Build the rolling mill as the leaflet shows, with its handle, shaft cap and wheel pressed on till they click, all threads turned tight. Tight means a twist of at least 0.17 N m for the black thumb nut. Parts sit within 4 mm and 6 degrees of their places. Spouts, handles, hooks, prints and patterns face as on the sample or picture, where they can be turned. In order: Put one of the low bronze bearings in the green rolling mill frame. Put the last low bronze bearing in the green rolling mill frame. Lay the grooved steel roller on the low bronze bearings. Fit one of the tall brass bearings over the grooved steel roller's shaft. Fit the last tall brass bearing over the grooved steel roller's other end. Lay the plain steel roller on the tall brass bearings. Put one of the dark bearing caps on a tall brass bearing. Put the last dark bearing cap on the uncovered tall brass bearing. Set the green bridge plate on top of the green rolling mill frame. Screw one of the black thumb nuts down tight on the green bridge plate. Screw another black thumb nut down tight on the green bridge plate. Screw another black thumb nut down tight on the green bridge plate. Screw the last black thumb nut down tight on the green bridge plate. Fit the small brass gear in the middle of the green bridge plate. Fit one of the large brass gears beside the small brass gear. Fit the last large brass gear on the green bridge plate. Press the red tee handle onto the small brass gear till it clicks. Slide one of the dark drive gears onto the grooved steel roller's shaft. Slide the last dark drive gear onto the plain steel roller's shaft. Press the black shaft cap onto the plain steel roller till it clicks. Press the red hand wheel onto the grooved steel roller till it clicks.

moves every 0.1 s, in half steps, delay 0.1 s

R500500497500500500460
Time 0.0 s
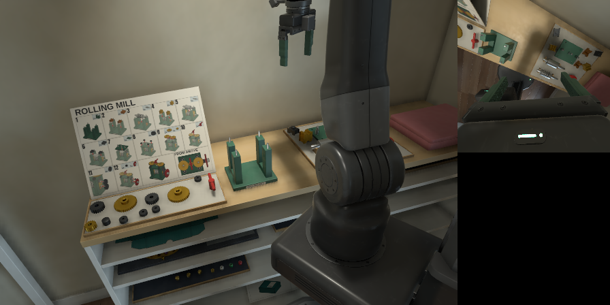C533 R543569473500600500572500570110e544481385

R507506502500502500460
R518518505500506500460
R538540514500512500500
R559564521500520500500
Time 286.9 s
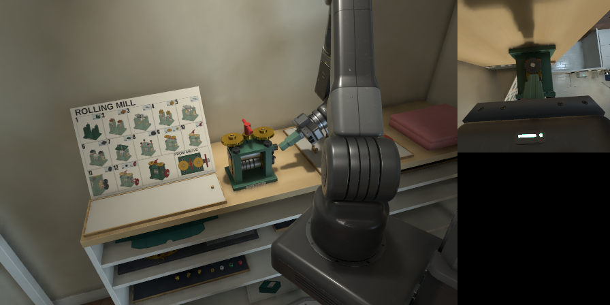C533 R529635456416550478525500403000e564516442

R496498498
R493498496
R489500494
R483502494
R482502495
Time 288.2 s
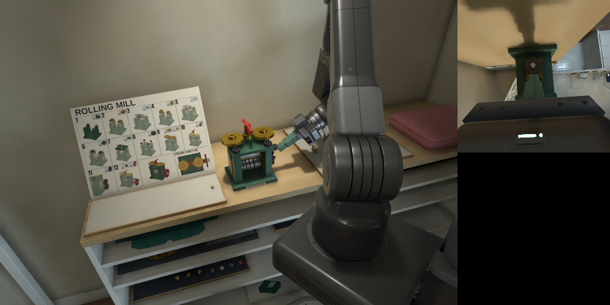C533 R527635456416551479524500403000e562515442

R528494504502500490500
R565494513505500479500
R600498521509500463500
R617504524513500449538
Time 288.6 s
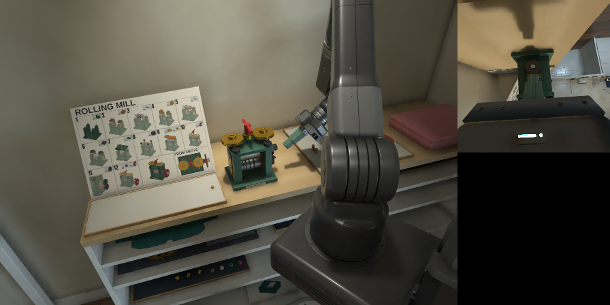C533 R535634458423560480525500403000e563512439

R622508524516500441500
R627508526516500438500
R629506526516500435500
R632504526516500435500
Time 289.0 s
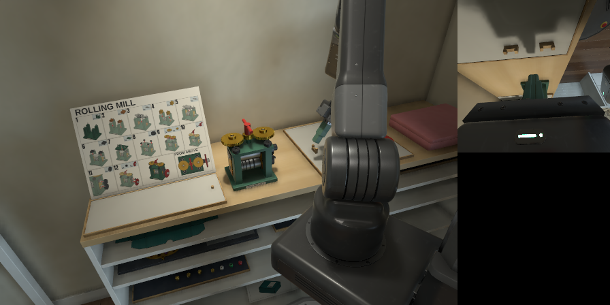C533 R562635463454588488524500403001e565504429

R632502526516500435500
R632502526516500435500
R627500526517500437500
R621498523514500440500
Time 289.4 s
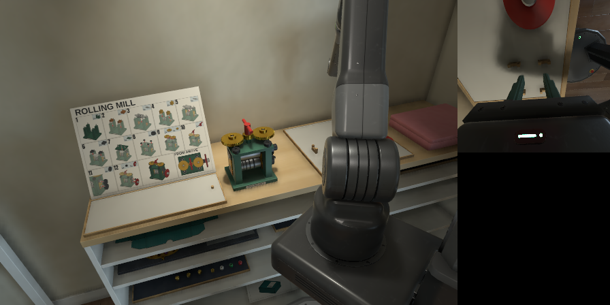C533 R591636469499600499524500403038e564501425

R607496520513500447500
R590496519512500455500
R580494518511498459500
R566496514509498466500
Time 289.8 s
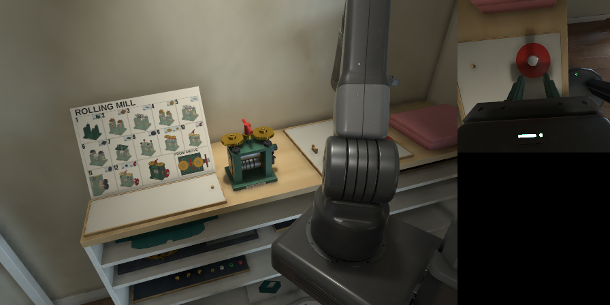C533 R613635474534594508524500403038e567503427

R548496510508500473500
R527496505505500485500
hold
hold
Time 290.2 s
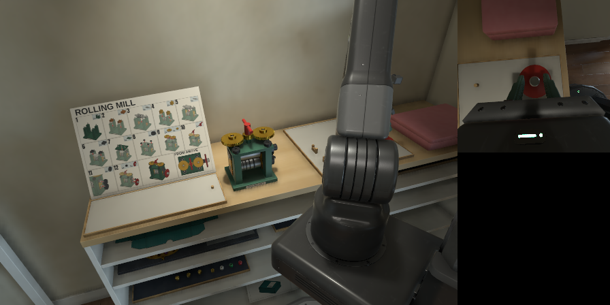C533 R621635476548587512524500403038e573505429

R499500499501500499500
hold
hold
R499510496
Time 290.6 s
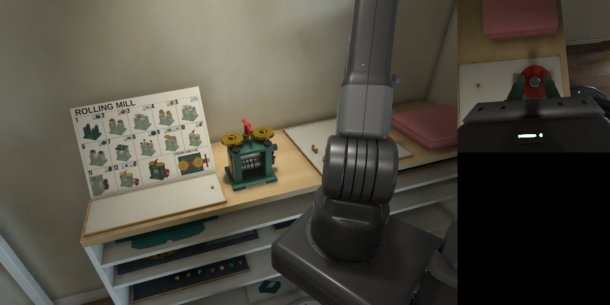C533 R621635476549586512524500403038e573505429

R499524496
R499538499
R500542500
R499534499
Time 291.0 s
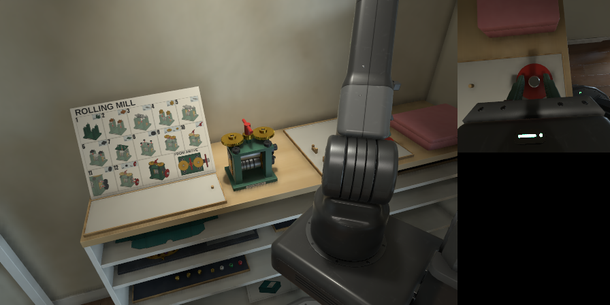C533 R621641476549586512524500403038e575508432

R500518497
R499506499
hold
hold
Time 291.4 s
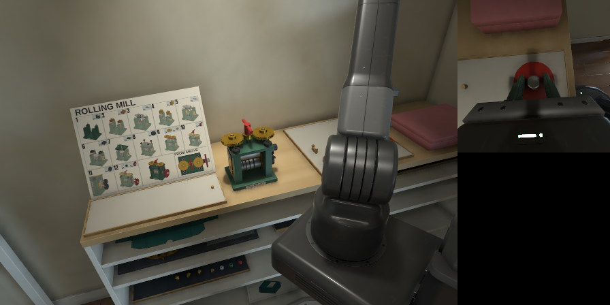C533 R621645476549586512524500403038e577512434

R499498499500500500462
hold
R499500499
hold
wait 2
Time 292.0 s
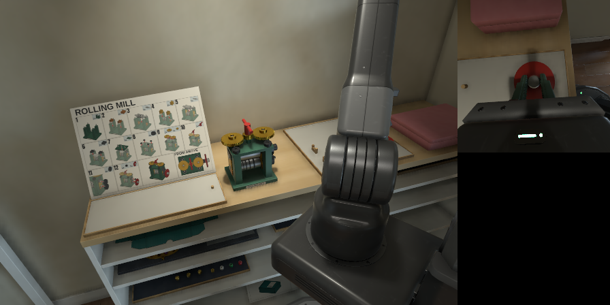C533 R621645476549586512524500403025e577512435

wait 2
R500488497
R499474499
R492454497498500504500
R480444494498500510500
R459456489495500521500
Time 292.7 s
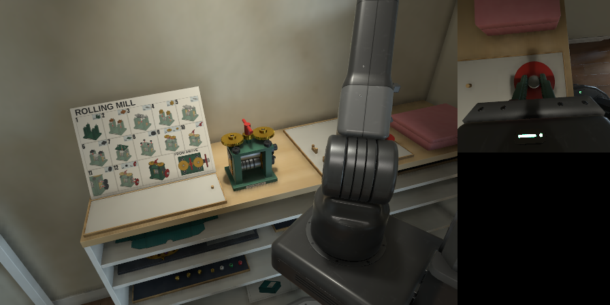C533 R621640476547587512524500403025e575508432

R440476486492500530500
R425490485491500537500
R413496481488500542500
R403498479486500549500
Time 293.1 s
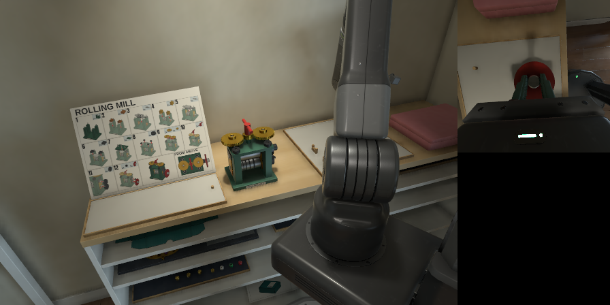C533 R610634473529595507524500403025e567501426

R390498477486500558500
R376496474486500563500
R366494472484500567500
R366494472483500569500
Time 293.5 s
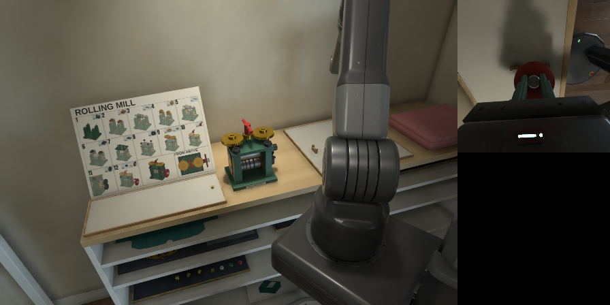C533 R587634468490599497524500403025e565500424

R369500473481500570500
R373512471481500570500
R382528474484500567500
R392544476484500565500
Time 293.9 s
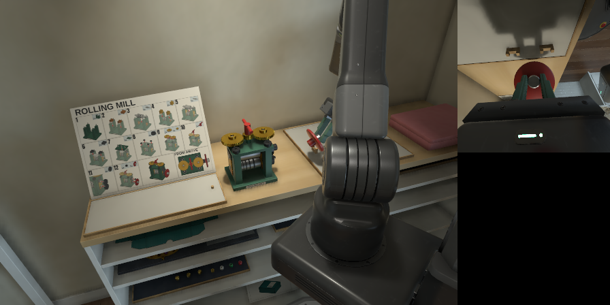C533 R558634463443581485525500403025e567506431

R416546478486500552500
R445536483489500535500
R471520489495500518500
R490510493
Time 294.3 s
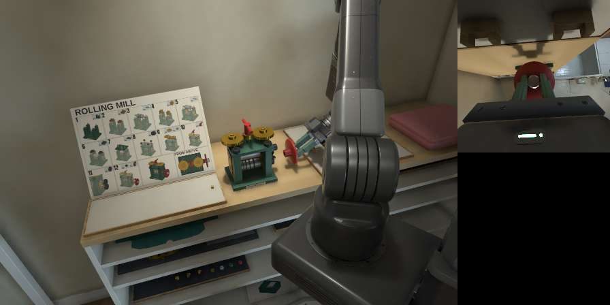C533 R540643459418553479525500403025e571523446

R499502496499500501500
hold
hold
hold
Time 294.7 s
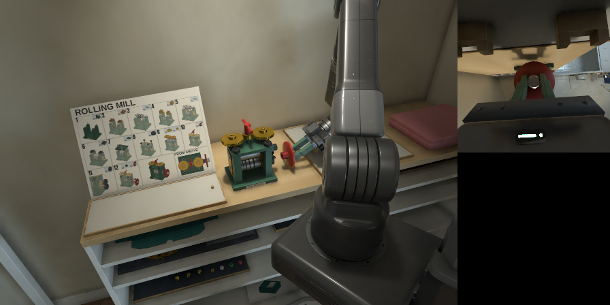C533 R538644459416550479525500403025e571525448

hold
hold
R500500497
hold
R500498497
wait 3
R496498498
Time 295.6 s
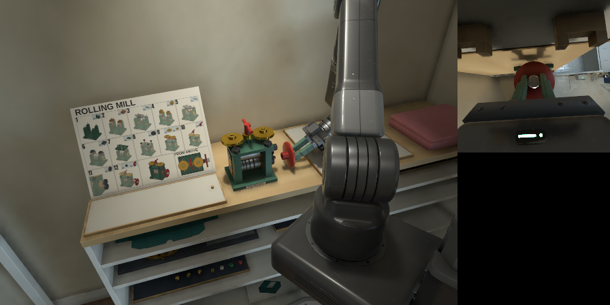C533 R539645458416551479525500403025e571525448

R490498496500502503500
R483498494
R478498491
R473496492
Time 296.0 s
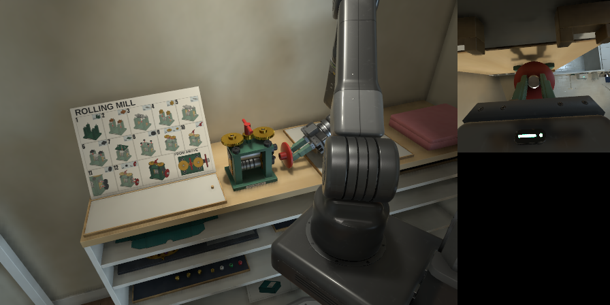C533 R536645458416550479524500403025e571525448

R476496492
R480498494
R485498495
R489498494
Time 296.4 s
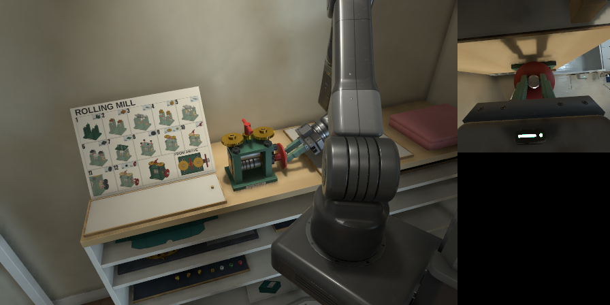C533 R531644457416550479524500403025e567524448

hold
hold
hold
R496498496
R490500496
